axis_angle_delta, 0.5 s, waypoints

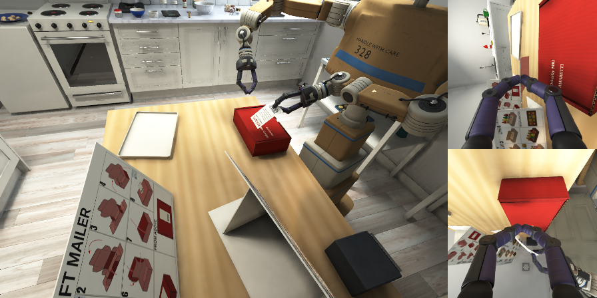R 480 -283 992, 22 61 -76, -94 34 0, 0, tips 0 -8 145, 0 5 146. L 489 -91 1022, 82 -39 -42, -42 11 -90, 0, tips 0 3 146, 0 -8 146. Base. Camera 1051 377 1465, -41 -58 -70, -85 52 6

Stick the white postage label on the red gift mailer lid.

right position: 0.0 0.0 0.0; rotation: -0.79 0.55 0.26 0.1; gripper: 0.0; thumb: 0.0 0.3 -0.1; index: 0.0 -0.4 -0.1
left position: -1.2 -7.2 -1.8; rotation: 0.67 0.74 0.00 0.5; thumb: 0.0 -0.9 -0.5; index: 0.0 1.6 -0.8
base: 0.0 0.0 0.1
